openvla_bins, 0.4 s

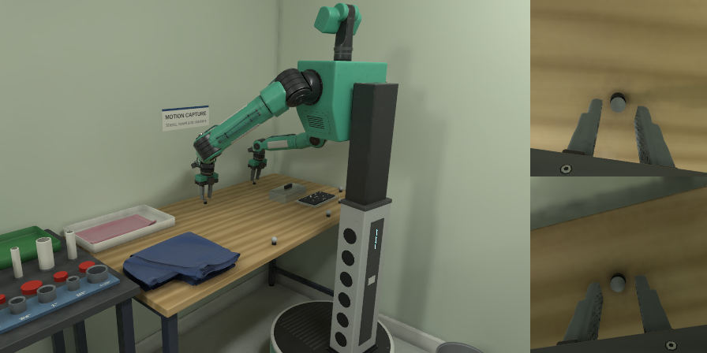R -60 9 2381, -17 90 40, 68 -18 71, 33. L -299 101 2035, -9 94 33, 73 -16 66, 33. Base. Camera 702, 3 -96 -27

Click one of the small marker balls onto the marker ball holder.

128 141 132 128 128 129 77 128 141 132 128 128 127 77 128 128 128
